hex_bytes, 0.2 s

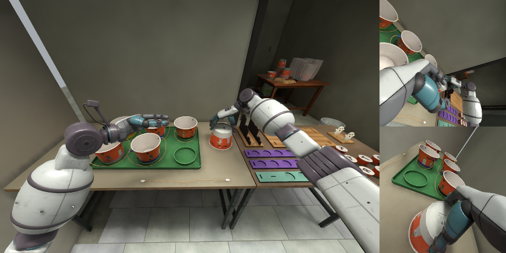R 217 496 683, 0 100 0, -97 0 26, 119, tips 21 -16 151, 30 130 153, 6 127 154. L -103 273 424, 99 5 13, 14 -37 -92, 40, tips 21 -28 153, 33 -88 155, 9 -89 155. Base. Head 0 35. Camera 1415, 0 57 82, 100 0 0

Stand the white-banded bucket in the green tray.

8008008008008008001757FF8678208007CD81A8007D680B800800800800800800A9C800800800800800800800800800800800800800800
